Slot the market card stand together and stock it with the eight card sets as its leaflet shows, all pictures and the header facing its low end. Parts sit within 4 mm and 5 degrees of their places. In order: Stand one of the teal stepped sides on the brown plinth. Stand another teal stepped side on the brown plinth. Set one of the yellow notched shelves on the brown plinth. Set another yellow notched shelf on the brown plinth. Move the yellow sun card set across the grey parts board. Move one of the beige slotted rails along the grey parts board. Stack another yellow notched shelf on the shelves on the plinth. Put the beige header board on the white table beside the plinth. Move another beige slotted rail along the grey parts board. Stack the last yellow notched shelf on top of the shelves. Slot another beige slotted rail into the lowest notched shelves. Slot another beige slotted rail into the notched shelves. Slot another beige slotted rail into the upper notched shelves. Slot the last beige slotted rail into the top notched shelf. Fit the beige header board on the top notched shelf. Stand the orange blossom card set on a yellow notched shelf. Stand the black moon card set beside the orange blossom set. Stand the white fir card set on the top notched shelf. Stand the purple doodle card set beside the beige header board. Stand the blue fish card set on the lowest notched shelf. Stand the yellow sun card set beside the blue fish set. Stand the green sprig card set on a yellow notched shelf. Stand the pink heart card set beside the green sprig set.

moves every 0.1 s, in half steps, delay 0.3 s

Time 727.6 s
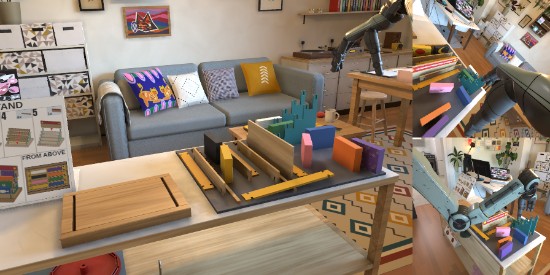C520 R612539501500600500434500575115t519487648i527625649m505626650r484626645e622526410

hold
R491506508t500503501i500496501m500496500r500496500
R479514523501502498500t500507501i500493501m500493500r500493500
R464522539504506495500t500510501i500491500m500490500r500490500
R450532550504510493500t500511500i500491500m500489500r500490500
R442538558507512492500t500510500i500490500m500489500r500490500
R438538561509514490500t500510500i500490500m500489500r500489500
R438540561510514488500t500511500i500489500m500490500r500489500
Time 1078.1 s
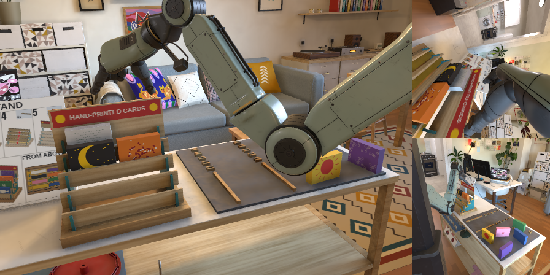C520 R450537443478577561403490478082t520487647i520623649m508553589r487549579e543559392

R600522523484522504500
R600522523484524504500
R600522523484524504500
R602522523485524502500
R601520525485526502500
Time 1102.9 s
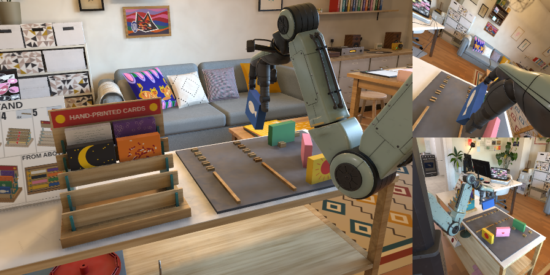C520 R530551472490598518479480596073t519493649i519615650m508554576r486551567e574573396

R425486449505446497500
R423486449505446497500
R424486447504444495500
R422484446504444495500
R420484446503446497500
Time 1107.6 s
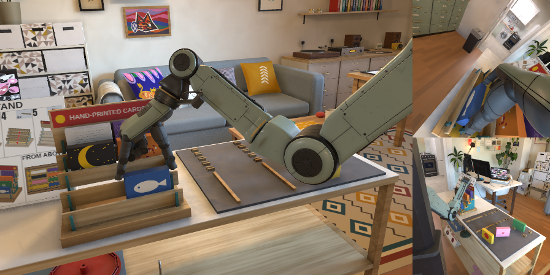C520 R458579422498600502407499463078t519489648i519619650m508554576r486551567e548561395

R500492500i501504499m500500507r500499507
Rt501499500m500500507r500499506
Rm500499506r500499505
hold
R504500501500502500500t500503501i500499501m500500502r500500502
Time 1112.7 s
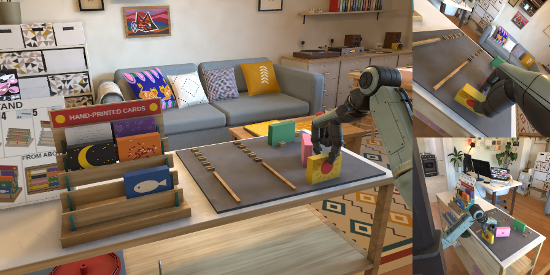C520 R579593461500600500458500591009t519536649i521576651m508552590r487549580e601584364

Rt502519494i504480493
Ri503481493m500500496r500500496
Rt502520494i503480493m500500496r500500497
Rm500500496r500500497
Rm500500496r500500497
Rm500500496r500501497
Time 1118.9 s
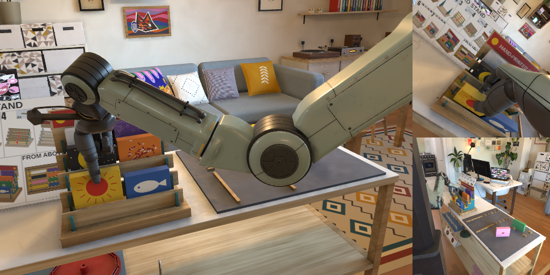C520 R431578412501600500463500593008t520537649i521574650m508554575r487552567e526550372

R502506501
R502502501
R500500500
hold
hold
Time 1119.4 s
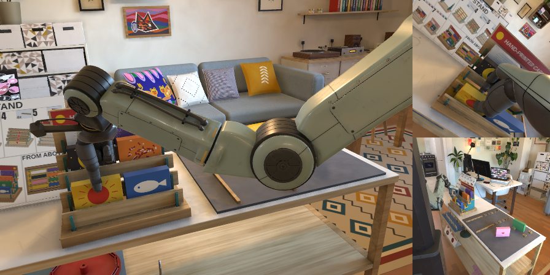C520 R431583412501600501463500593008t520537648i521574651m508554575r487552567e527551371

Rt501510497i501490497
Rt501500500i500499500
Rt500499500i500501500
hold
Rt500500499i500501500
R500502500i500501500
Rt500496500i499505500m500500501r500500501
Rt500493500i499507499m500500502r500498505
Ri499505499m500498508r500499506
Rt500498500m500500507r500499506
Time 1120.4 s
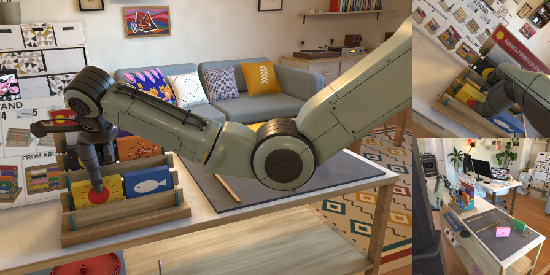C520 R431583412501600501463500593012t520535648i521577651m508554575r487552567e527551371

R500488500m500500507r500499506
R500470500i500499500m500501505r500498505
R500458500m500500503r500498504
R500456500m500500503
R500466500
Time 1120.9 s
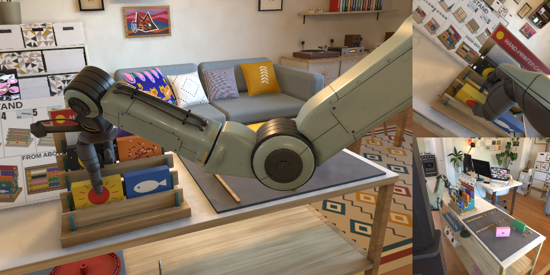C520 R431581412501600501463500593020t520529648i520583650m508553584r487550576e527551371

R500484500r500500501
Rm499499502
hold
hold
R500476500t499496500i499505500
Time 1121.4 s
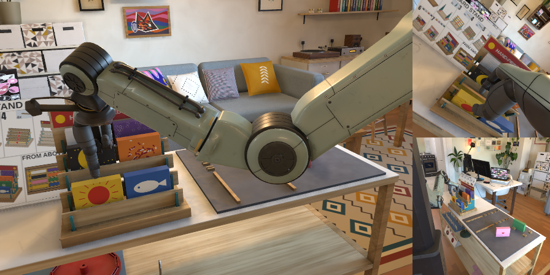C520 R431573412501600501463500593019t520529648i520582650m508553588r487548580e525548372

R500448500t499492500i499508500
R500422500t499489500i499511500
R506410502500502500500t500489500i500511500
R522408517501508504500t501489500i500511500
R545422532502512509500t501489500i500511500
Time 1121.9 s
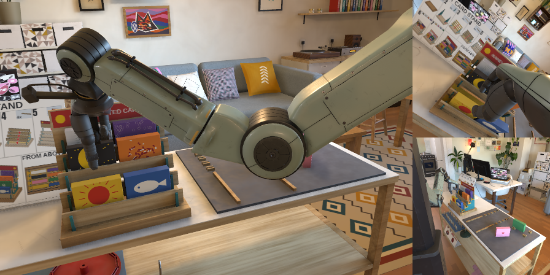C520 R431563412500600501463499593029t519522648i520590650m508552590r487548580e522545372

R568448547505516512500t500488500i500511500
R582474555506518514500t500488500i500511500
R590494555506518516500t500489500i500511500
R593506554506520514500t500489500i500511500
R593514552507522512500t500492501i500510500
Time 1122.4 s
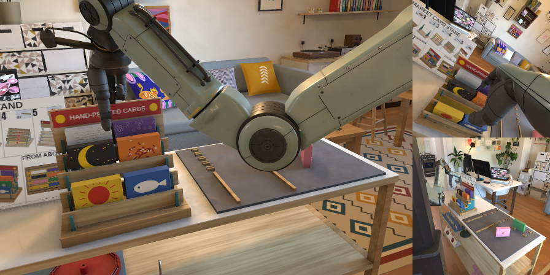C520 R445545422490599505475493597056t520505648i520608650m507552590r487548580e525547377

R593518552505524512500t500490499i500509498
R593520552504524509500t500493499
R592520550504524507500
R591522551504526507500
R591522553503528505500
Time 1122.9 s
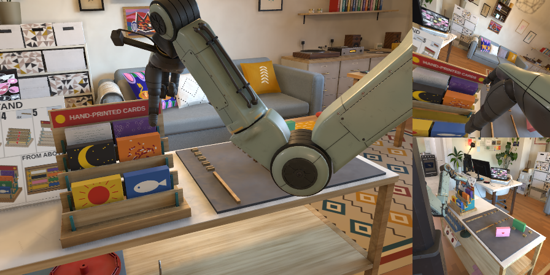C520 R470548437478597513497486599078t520489648i519621650m507552590r487548580e541562380

R588520555503528505500
R587520559501528502500
R584522562499528502500
R580520563499528502500
R577520566500530500500
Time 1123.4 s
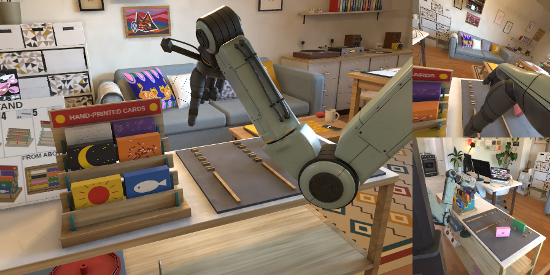C520 R495553452476595521523485596080t520487647i519620650m507552590r487548580e555569384

R573518571498530499500
R569518576496528499500
R567518578495528496500
R562518580495528496500
R560518582493526496500
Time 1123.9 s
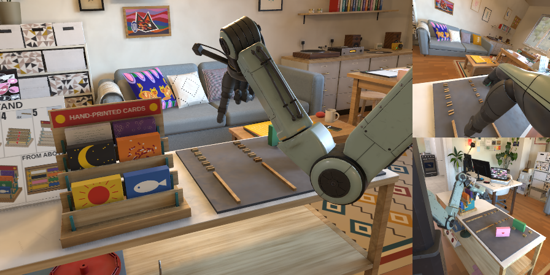C520 R516558472481595524548488587080t520487647i519620650m507552590r487548580e562570392

R558516586493526496500
R558516588491526495500
R556518587489524495500
R554518586487524494500
R554518586487522496500
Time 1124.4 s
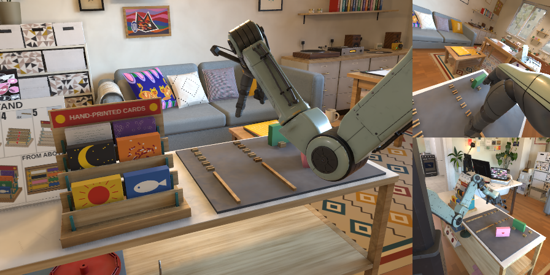C520 R534563495490598520568492572080t520487647i519620650m507552590r487548580e563564406

R553516584485520496500
R552518580485518494500
R550520573489516495500
R551524569490514497500
R553530569494514498500
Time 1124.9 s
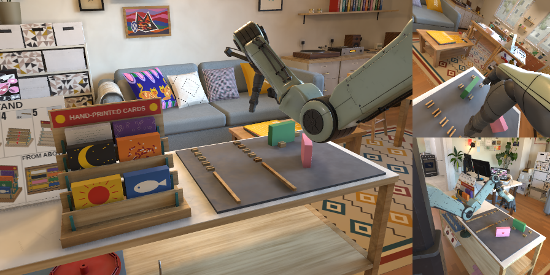C520 R549569519498600506582498557080t520487647i519620650m507552590r487548580e565549426

R549536560498512499500
R537540544500510500500
R522540525502506501500
R509538511
R501528502
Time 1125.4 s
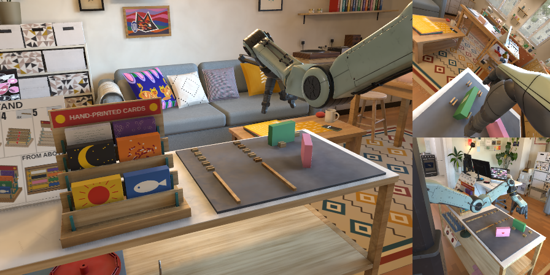C520 R563578535500600499589500546080t520487647i519620650m507552590r487548580e569536439

R498514499
hold
hold
hold
hold
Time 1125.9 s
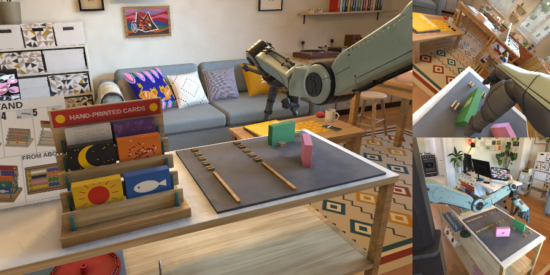C520 R564584537500600500589500546080t520487647i519620650m507552590r487548580e570536439

R500500500500502500500
hold
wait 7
R500520500
R500540500
R501540498
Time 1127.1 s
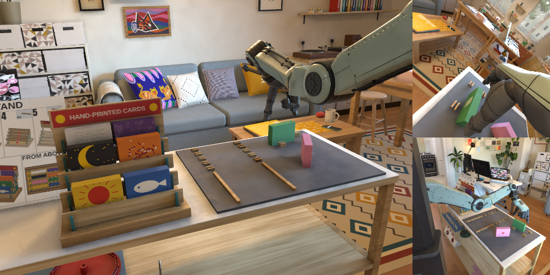C520 R564584537500600500589500545080t520487647i519620650m507552590r487548580e570536439

R501528498
R500514500
Ri500505498
R498500499i500506498
Rt500506501i500502499
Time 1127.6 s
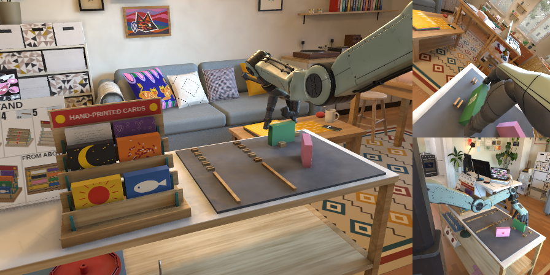C520 R564593537500600500589500545080t520487647i519621650m507552590r487548580e570537439

Rt500509501i500501500
Rt500508501i500499500
Rt500505501i500496501
Rt500514503i501485503m501500497r500501497
Rt500526503i501476504m501500496r500500496
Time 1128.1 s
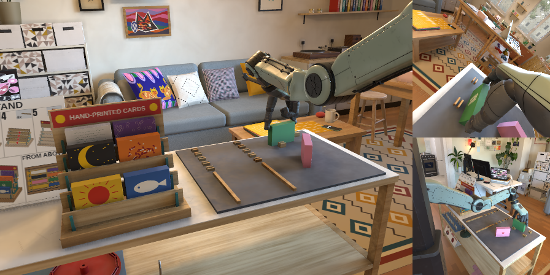C520 R564593537500600500589500545074t520493648i519621650m507552590r487548580e570537439

Rt501531503i501474503
Rt501532503m500500496r500500497
Ri501477503m500500496r500500497
Rm500500496r500500497
Rm500500496r500501497
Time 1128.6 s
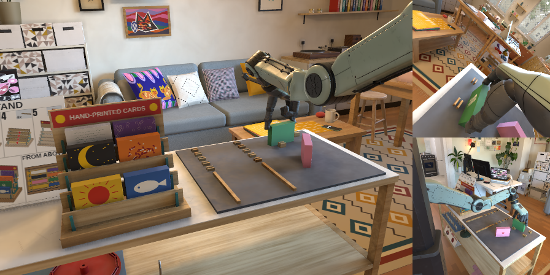C520 R564592537500600500589499545073t520491648i520616651m508552585r487548576e570537439

R501500498m500500496r500501497
R500492500
R500480500i500477503m500501497r500501497
R500464500
R500456500
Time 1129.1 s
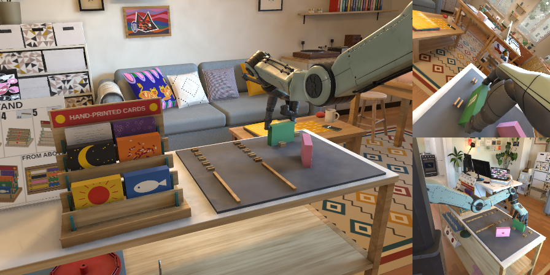C520 R564592537500600500589500545073t520491648i520615651m508552579r487549571e570537439

R500458500m500501499r500501498
R500466500
R500480500
hold
hold
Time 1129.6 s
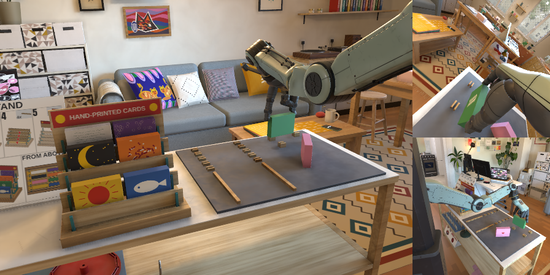C520 R564582537500600500589500545074t520491648i520615651m508554576r487551567e570536439

hold
R484490483500492500500
R469482464500486500500
R460478451500480500500
R456474443500474500500
R455474439500470500500
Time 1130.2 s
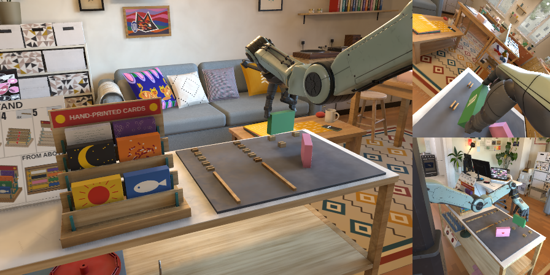C520 R561580534500600500587500549074t520491648i520615651m508554576r487551567e569540436

R456472435500466500500
R456472431500464500500
R453470424502458501500
R453468418502454501500
R452468415500450500500
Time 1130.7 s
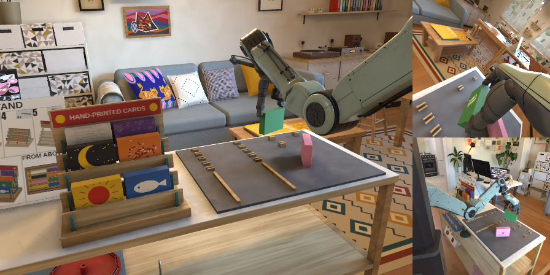C520 R549573518500600501571499571074t520492648i520615651m508554576r487551567e567554422

R451470417500448500500t500513499i501492499r500501500
R453472420502446501500t501533490i503470489
R456472423502446499500t499477498i501483498m500498514r500497513
R470482452502466501500t499473499i501482497
R490494485t499471501i500499501
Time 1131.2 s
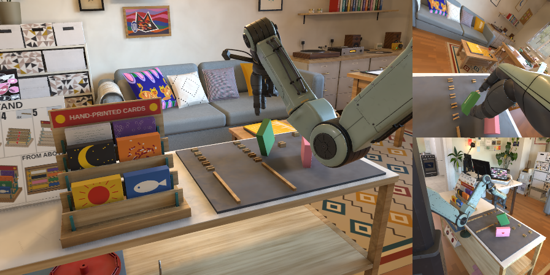C520 R536564495498600504531496595026t520525651i521586654m508554576r487552567e568565407

R498500501498498501500t500497499i501493499
Rt500507499
R500500500t500510500
Rt500511500
Rt500510500
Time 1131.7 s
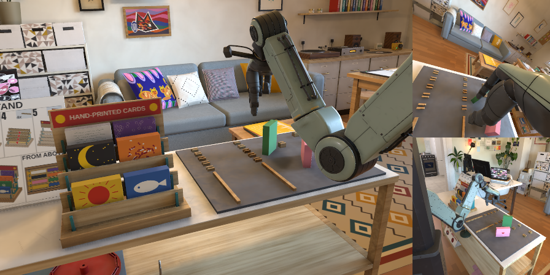C520 R531561487497600505511495599029t520509649i523562650m508552590r487548580e568567405

Rt500509500
Rt500508500
Rt500508500
Rt500508500
Rt500507500
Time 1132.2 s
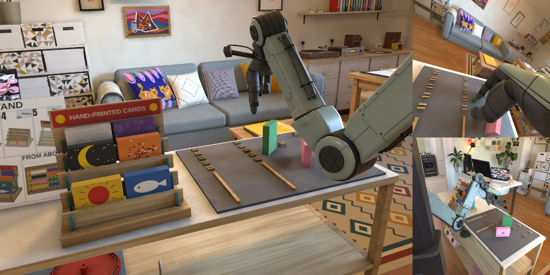C520 R531561486497600505511495599014t520524649i523562650m508552590r487548580e568567405

Rt500507500
Rt500507500
Rt500506500
Rt500506500
R497504510t500503500i498513501
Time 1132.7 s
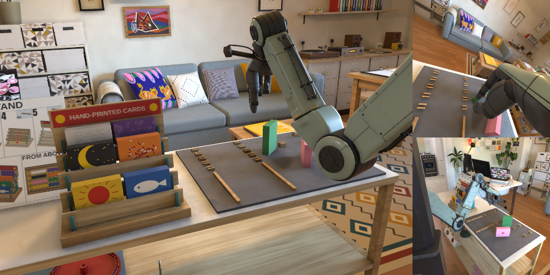C520 R531561486497600505511495599003t520535649i523562650m508552590r487548580e568567405

R491512531t500498500i498515501
R484522556t500495500i498515501
R480530577t499496500i499504499
R476534591
R473538594
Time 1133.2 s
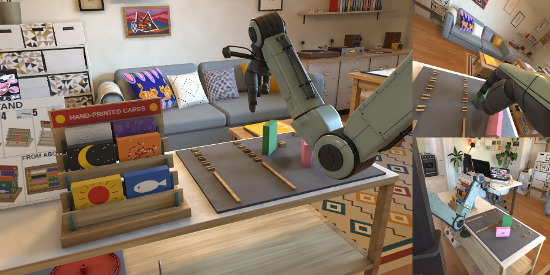C520 R529562491497600505511496599004t520540649i521574651m508552590r487548580e568565407

R476536591
R478532583
R480528569
R485520552
R491512533
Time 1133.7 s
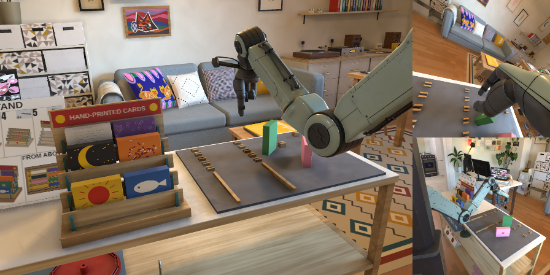C520 R523572516498600504511497599008t519537649i521575650m508552590r487548580e564555419

hold
R499500502
hold
hold
Rt500498500i500503500
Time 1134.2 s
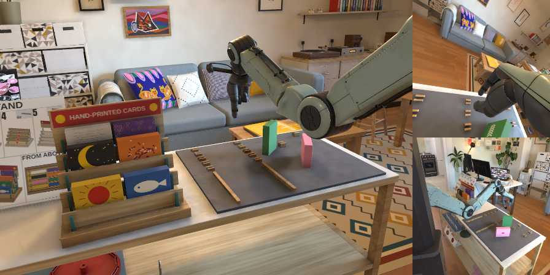C520 R520576526497600504511496599008t519537649i521575650m508552590r487548580e563551423

Rt500489502i500514502m499500509
Rt500473503i503530503m498515538
Rt500461500i507535501m498545554
Rt501463497i507529498m499561546
Rt501475496i507521496m502553521
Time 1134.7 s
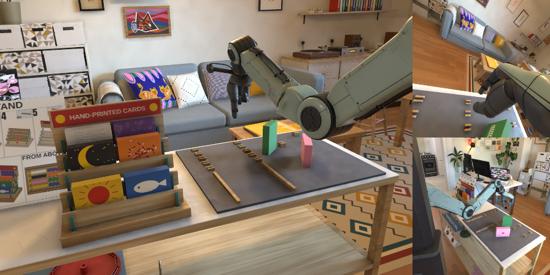C520 R520576526497600505511495599027t519525651i521591653m507553605r487548580e563551423

Rt500488497m502532504
Rm502516500
hold
hold
R520496497496488501500t500508501i500497500m500496499
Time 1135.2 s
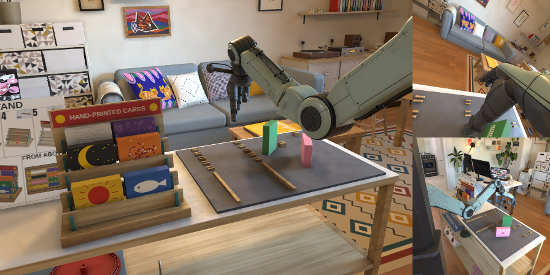C520 R520576526497600505511495599115t520487647i530625649m508623650r487548580e563551423

R540492493493474504500t500511502i500493501m500492500
R550490492490464507500t500513501i500491501m500490500
R552488492485458508500t500511500i500491500m500490500
R547488495485456510500t500510500i500490500m500489500
R545490496486454513500t500509500i500490500m500489500
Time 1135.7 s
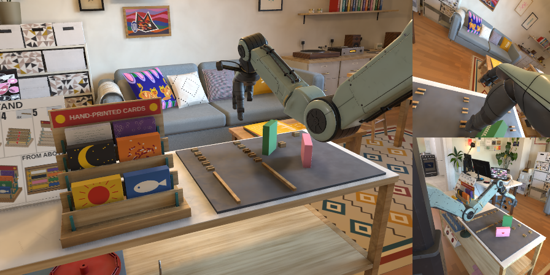C520 R526575524494600500493500600101t520497649i530618650m508618650r487548580e570554424

R543492494485454514500t500510500i500490500m500489500
R543492494487456517500t500511500i500490500m500489500
R545494494489456518500t500510500i500490500m500489500
R545496496488456519500t500509500i500490500m500489500
R545502494488456521500t500508500i500489500m500489500
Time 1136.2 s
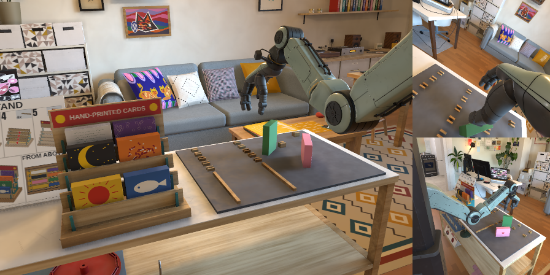C520 R538573522487598483451509587068t520514649i530602650m508601650r487548580e583551432

R545510494489458522500t500507500i500495500m500495500
R541522495492462521500t500502500i500495500m500496500
R533534495493468519500t500498500i500499500m500499500
R518536497495482511500t500503499i500496499m500496499r500500499
R504532499499494504500t500501500i500498500m500499500r500500499
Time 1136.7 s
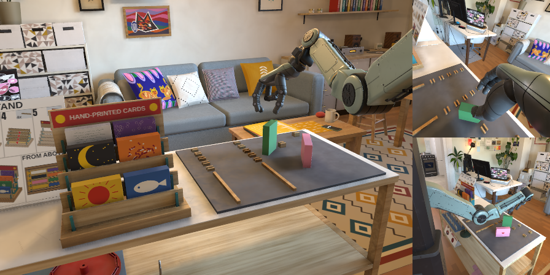C520 R550575520479592467420503559044t520525649i530589650m508588650r487548580e595542441

R500518500499498502500t500502500i500498500m500499500
R500506500t500505499i500497499m500498499r500500499
Rt500501500i500499500m500499500r500500501
Ri500501500m500501500
hold
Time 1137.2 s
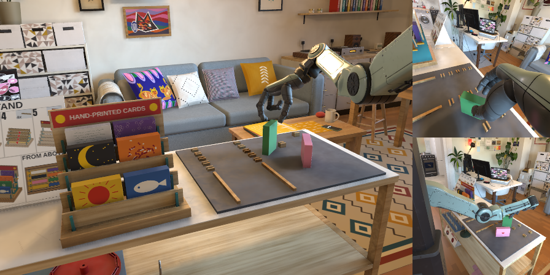C520 R552581519477590462414500552039t520527649i530585650m508585650r487548579e597538444

hold
hold
R500520500
R501540498
R501540498
R500528500
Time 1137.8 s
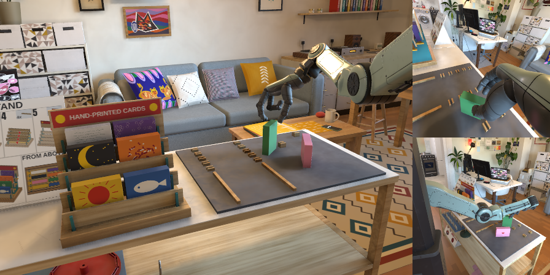C520 R552583519477590462414500552040t519527649i530586650m508586650r487548580e597538444

R500514500
hold
hold
Rt500502500i500499500m500499500
Rt500505500i500496500m500495500
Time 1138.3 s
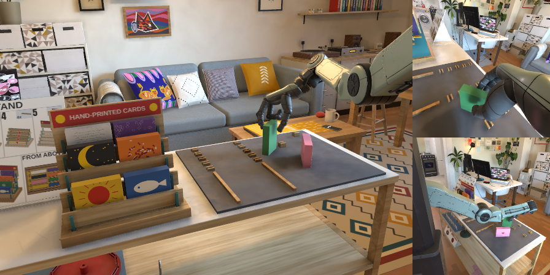C520 R552590519477590462414500552040t519527649i530586650m508586650r487548580e597539443

Rt500505500
Rt500505500i500496500m500495500
Rt500504500i500496500m500495500
Rt500504500i500496500m500495500
Rt500504500i500495500m500495500
Rt500504500i500495500m500495500
Rt500499500i500495500m500501500
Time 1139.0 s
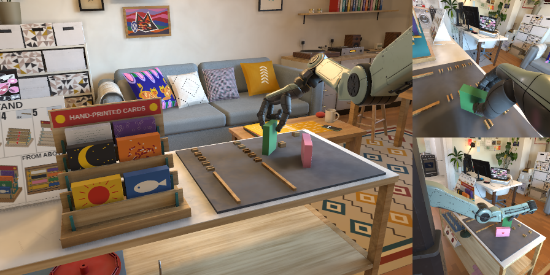C520 R552590519477590462414500552028t520533649i530581650m508579650r487548580e597539443

Rt500501500i501500500m500499500
Rt501511497i500497499m500495498r500500498
Rt502521494i499493497m499490496r500500496
Rt502526491i498488496m499487495
Rr500500496
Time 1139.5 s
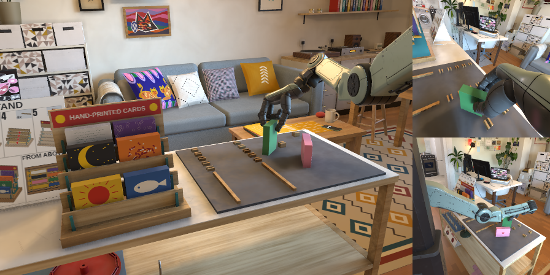C520 R552590519477590462414500552022t520535649i531576650m508576650r487548580e597539443

Rr500500497
Rr500500497
Rr500501497
R500498500
R500490500r500501497
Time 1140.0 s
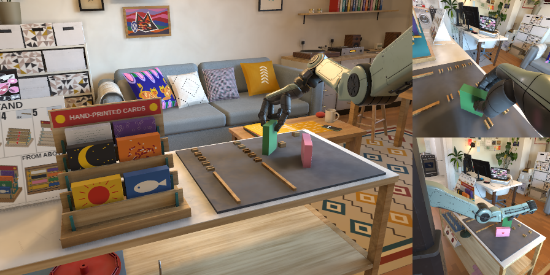C520 R552590519477590462414500552018t520538648i531575650m508575650r487548574e597539443

R500482500
R500476500i498488496r500501497
R501476498
R501484498
Rr500501499
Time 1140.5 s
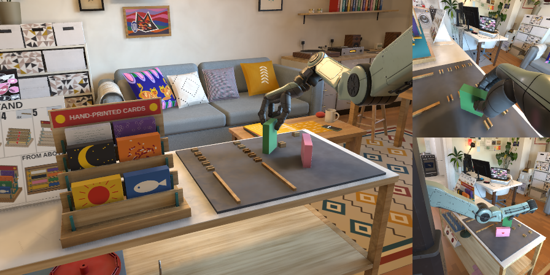C520 R552587519477590463414500552018t520538648i531575650m508575650r487550570e597539443

hold
hold
R495492494514496496500
R493484488528492491500
R491482481532490491500
R492484479534490489500
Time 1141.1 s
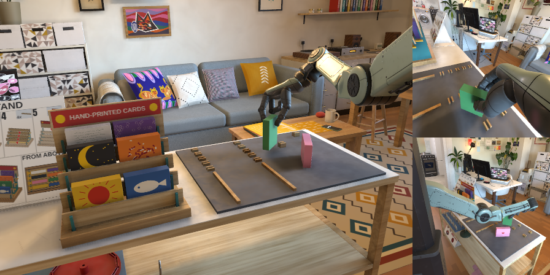C520 R552585519478591464414500551018t520538648i530575650m508575650r486551568e597541442

R491488481536490490500
R489490480539488488500
R490492478539488486500
R492496477539488488500
R492502477539488488500
